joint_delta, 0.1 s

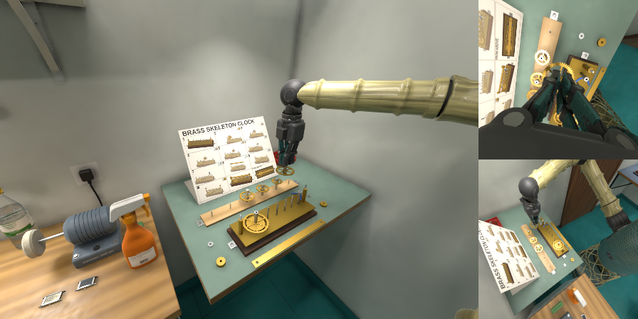R joints 144 54 47 105 -62 -87 112, 680 -353 1033, 1 -1 -100, -96 -29 0, 6. Torso joints 472. Base. Camera 139 -25 1349, 86 -24 -46, -27 -96 0

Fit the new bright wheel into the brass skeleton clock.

R517501507556515507551494 B500500500
